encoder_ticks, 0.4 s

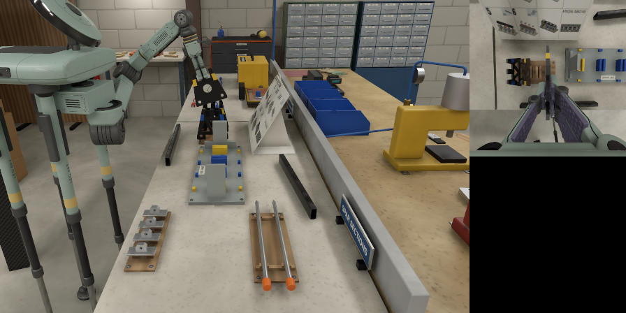R joints -104 111 50 88 67 112 -10, 517 362 319, 28 4 -96, 18 -98 1, 5. Torso joints 611. Base. Camera 926 -1203 643, -15 90 -41, 99 16 -1
867,3311,2613,3047,2812,3320,1938,5,611,0,0,2048

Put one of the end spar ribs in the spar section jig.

921,3316,2604,3113,2745,3315,1798,0,610,0,0,2048
